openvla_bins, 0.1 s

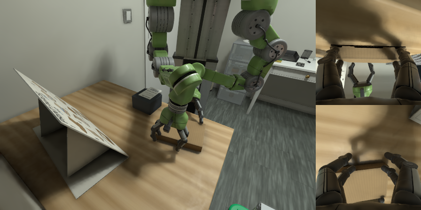R 38 134 561, -16 82 55, -91 -33 23, 75, tips 18 -46 147, 18 46 147, -18 41 146, -18 -42 147. L 129 60 692, -28 93 -23, 94 22 -26, 126, tips 19 76 146, 18 -77 146, -18 -74 147, -18 74 147. Base. Camera 468, 3 -82 -56

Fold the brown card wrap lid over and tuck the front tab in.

128 128 128 127 129 128 152 128 128 128 128 128 128 128 130 128 128 127 128 128 129 127 128 128 128 245 128 128 128 128 128 128 128 128 128 128 128 128 128 128 128
